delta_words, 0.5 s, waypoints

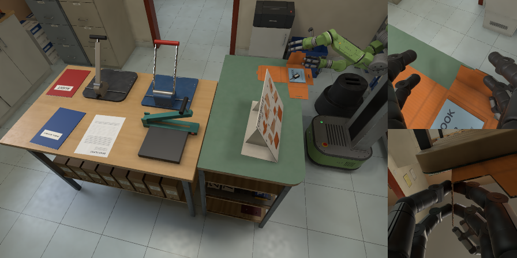R 736 1042 1381, -97 -7 22, -20 -21 -96, 0, tips 18 -5 145, 18 6 145, -18 5 146, -18 -6 146. L 647 920 1377, -36 64 68, 93 19 32, 92, tips 18 54 147, 18 -54 147, -18 -54 147, -18 54 147. Base. Camera 1075, -5 79 61, 100 6 0

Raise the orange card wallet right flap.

R left 1 up 1 near 6 tipaway 12 tipright 3t500527482i500461470m500459468r500541468 L right 3 down 2 away 13 tipaway 0 open 1t500500500i500499500m500499500r500500500 B499500500
